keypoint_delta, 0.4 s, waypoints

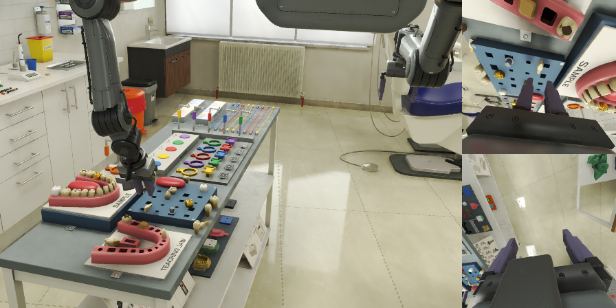R 576 385 1543, 0 100 0, 97 0 -24, 94. L -233 595 1216, 11 88 46, -97 0 24, 26. Base. Camera 690, 1 37 93, 100 -3 0

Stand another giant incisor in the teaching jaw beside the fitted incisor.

R500500500 L495568481519467543510467543 B500500500
